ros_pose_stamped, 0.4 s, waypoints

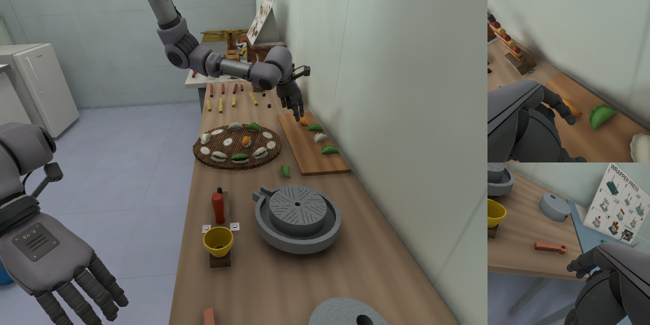R 343 -291 108, 0 0 -100, 100 0 0, 96, tips 15 -12 123, 26 105 124, 5 106 125, -16 106 122, -40 102 103. L 402 503 83, 30 -12 -95, 19 -96 18, 27, tips 15 -18 124, 23 -75 125, 5 -43 74, -11 -40 66, -27 -37 59. Base. Camera 677 -385 483, -42 73 -54, 88 47 -4
right_pose: {position: {x: 0.3426, y: -0.2911, z: 0.1079}, orientation: {x: 0.707, y: 0.707, z: 0.000, w: 0.000}}
right_gripper: {position: 0.0960}
right_thumb: {thumb_x: 0.0150, thumb_y: -0.0120, thumb_z: 0.1231}
right_index: {index_x: 0.0259, index_y: 0.1054, index_z: 0.1244}
right_middle: {middle_x: 0.0050, middle_y: 0.1063, middle_z: 0.1253}
right_ring: {ring_x: -0.0161, ring_y: 0.1062, ring_z: 0.1217}
right_little: {little_x: -0.0397, little_y: 0.1020, little_z: 0.1032}
left_pose: {position: {x: 0.4024, y: 0.5029, z: 0.0825}, orientation: {x: 0.981, y: 0.108, z: 0.143, w: 0.078}}
left_gripper: {position: 0.0267}
left_thumb: {thumb_x: 0.0149, thumb_y: -0.0176, thumb_z: 0.1242}
left_index: {index_x: 0.0230, index_y: -0.0753, index_z: 0.1255}
left_middle: {middle_x: 0.0050, middle_y: -0.0433, middle_z: 0.0738}
left_ring: {ring_x: -0.0113, ring_y: -0.0400, ring_z: 0.0657}
left_little: {little_x: -0.0270, little_y: -0.0374, little_z: 0.0592}
base: {forward: 0.0000, left: 0.0000, turn_left: 0.000}

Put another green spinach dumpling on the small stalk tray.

right_pose: {position: {x: 0.3423, y: -0.2915, z: 0.1078}, orientation: {x: 0.707, y: 0.707, z: 0.000, w: 0.000}}
left_pose: {position: {x: 0.4491, y: 0.5481, z: 0.0642}, orientation: {x: 0.937, y: 0.274, z: 0.214, w: 0.046}}
left_gripper: {position: 0.0264}
left_thumb: {thumb_x: 0.0151, thumb_y: -0.0180, thumb_z: 0.1241}
left_index: {index_x: 0.0229, index_y: -0.0754, index_z: 0.1255}
left_middle: {middle_x: 0.0050, middle_y: -0.0433, middle_z: 0.0734}
left_ring: {ring_x: -0.0115, ring_y: -0.0399, ring_z: 0.0652}
left_little: {little_x: -0.0272, little_y: -0.0371, little_z: 0.0592}
